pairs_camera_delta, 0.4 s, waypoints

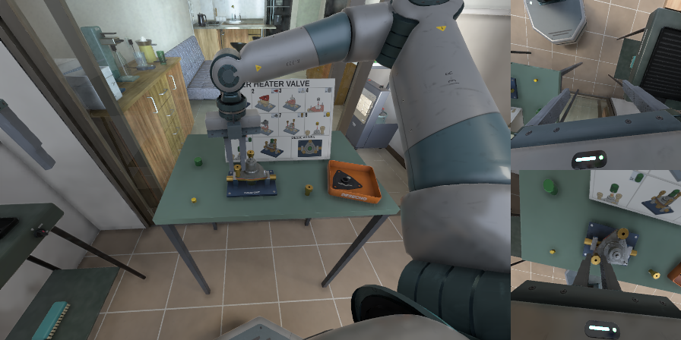R -54 -13 547, 0 73 68, 99 -10 11, 22. L -476 1 340, 0 74 68, -93 25 -28, 128. Camera 467, 0 -74 -68

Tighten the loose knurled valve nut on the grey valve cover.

R: position x=+0 y=+1 z=+0 rotation rx=-0.3 ry=+47.3 rz=+44.2 grip=-22 | L: position x=+0 y=+0 z=+0 rotation rx=+0.0 ry=+0.0 rz=+0.1
